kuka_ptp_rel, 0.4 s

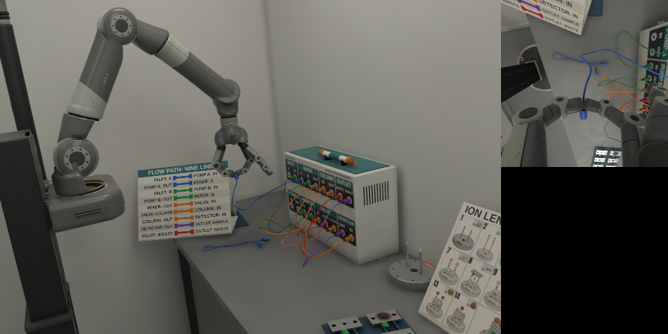R joints -1 22 4 111 -17 55 4, 554 33 275, 0 0 -100, 98 -22 0, 0, tips 0 -14 158, 30 112 167, 0 8 160, -30 112 166. Torso joints 960. Base. Camera 29 -1414 689, 36 90 -25, 91 -40 -11

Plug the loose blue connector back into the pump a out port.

PTP_REL {A1 0.91, A2 4.67, A3 6.70, A4 -10.27, A5 -9.81, A6 11.07, A7 -33.37}
GRIP(0.3)
